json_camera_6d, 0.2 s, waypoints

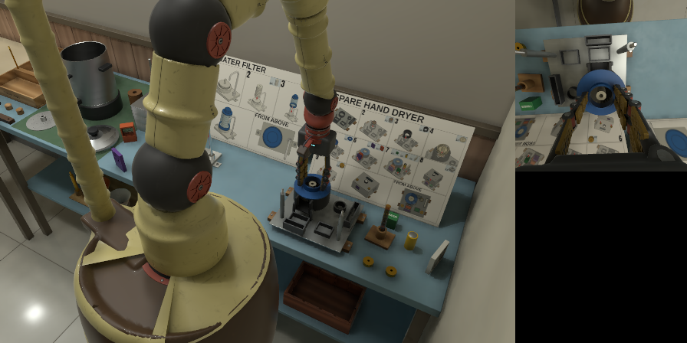R 161 26 1239, 2 74 67, -86 -32 38, 53. Base. Camera 969, -2 -74 -67
{"arm": {"position": [0.161, 0.026, 1.239], "rotation": [-0.501, 0.591, -0.632, -0.865, -0.323, 0.384], "gripper": 0.053}, "base": [0.000, 0.000, 0.000]}

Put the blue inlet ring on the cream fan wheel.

{"arm": {"position": [0.160, 0.026, 1.238], "rotation": [-0.502, 0.590, -0.633, -0.865, -0.323, 0.385], "gripper": 0.063}, "base": [0.000, 0.000, 0.000]}
